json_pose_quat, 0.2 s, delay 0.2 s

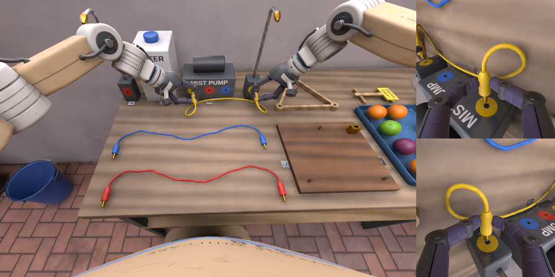R 562 -198 914, 17 48 -86, 4 87 50, 10, tips 0 -13 145, 0 14 146. L 564 34 910, 23 -62 -75, -3 77 -64, 10, tips 0 12 145, 0 -15 146. Base. Head -2 54. Camera 99 -3 1319, 58 -2 -82, -4 -100 0
{"right": {"position": [0.562, -0.198, 0.914], "rotation": [0.079, 0.040, 0.963, 0.255], "gripper": 0.010, "thumb": [0.000, -0.013, 0.145], "index": [0.000, 0.014, 0.146]}, "left": {"position": [0.564, 0.034, 0.910], "rotation": [0.102, -0.051, 0.934, -0.337], "gripper": 0.010, "thumb": [0.000, 0.012, 0.145], "index": [0.000, -0.015, 0.146]}, "base": [0.000, 0.000, 0.000], "head": [-0.037, 0.950]}

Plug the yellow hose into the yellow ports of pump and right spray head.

{"right": {"position": [0.563, -0.195, 0.913], "gripper": 0.001, "thumb": [0.000, 0.023, 0.120], "index": [0.000, -0.038, 0.099]}, "left": {"position": [0.567, 0.035, 0.910], "rotation": [0.104, -0.045, 0.934, -0.338], "gripper": 0.000, "thumb": [0.000, -0.023, 0.121], "index": [0.000, 0.037, 0.099]}}
